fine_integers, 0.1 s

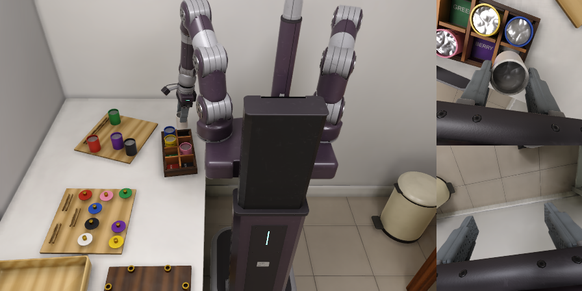R 310 -274 112, 0 0 -100, 0 100 0, 94. L 298 326 141, -6 17 -98, 96 28 -1, 48. Base. Camera -930 191 1072, 74 -1 -67, -1 -100 1
30962,-27402,11226,1,-31395,-6,9400,29842,32582,14090,-17955,-23908,-1520,4815,0,0,0

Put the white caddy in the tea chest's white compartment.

30975,-27409,11219,1,-31404,3,9400,29908,32576,14105,-18003,-23875,-1498,4331,1,-1,-1
